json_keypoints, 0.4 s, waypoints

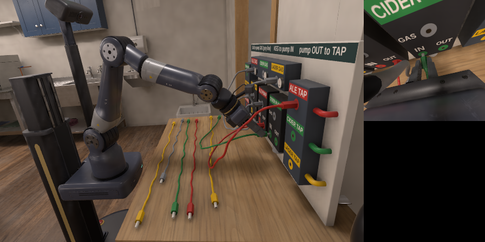R 676 -120 116, 71 -1 -71, -2 -100 -1, 17. Base. Camera 490 -758 404, -10 94 -34, 99 7 -10
{"arm": {"points": [591.6, -119.2, 201.4, 676.7, -102.0, 116.6, 675.8, -138.8, 116.2]}, "base": [0.0, 0.0, 0.000]}

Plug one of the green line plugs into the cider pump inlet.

{"arm": {"points": [611.9, -120.2, 203.2, 697.4, -111.4, 118.9, 696.9, -131.6, 118.7]}, "base": [-0.4, 0.0, 0.000]}
